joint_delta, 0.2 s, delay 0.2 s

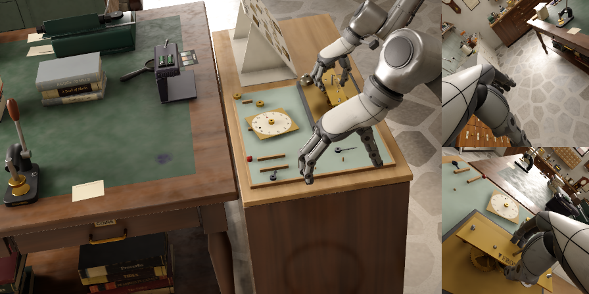R joints -13 97 -30 116 24 -23 71, 473 -557 84, 3 -2 -100, 100 -3 3, 43, tips 14 21 134, 25 80 135, 7 80 135, -12 47 60. L joints 73 66 -42 121 70 -96 65, 633 236 435, 0 0 -100, -100 0 0, 104, tips 9 10 133, 25 -112 135, 6 -113 135, -11 -113 131. Torso joints 734. Base. Camera 837 1111 1172, 0 -80 -60, -99 10 -13

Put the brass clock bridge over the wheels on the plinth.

R499498500499498500500502t500499500i500501500m500501500r500499500 L500499500500500500500500 B500500500
